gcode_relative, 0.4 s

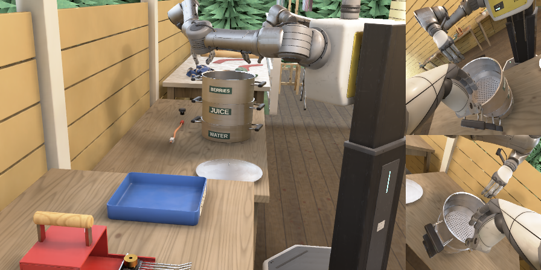R 578 -82 365, -2 0 -100, 55 84 -1, 32, tips 15 27 134, 25 75 135, 7 74 135, -11 75 132. L 710 119 360, -2 -1 -100, 56 83 -2, 32, tips 15 -27 134, 25 -75 135, 6 -74 135, -11 -75 131. Base. Camera -814 1354 660, 73 -60 -32, -63 -78 2

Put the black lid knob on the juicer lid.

T1 G91 G1 X0.6 Y-0.4 Z-0.4 A0.0 B0.0 C0.0 S32.1
T2 G91 G1 X0.5 Y-0.4 Z-0.4 A0.0 B0.0 C0.0 S31.3
M100 (base) 24.2 -49.5 5.2
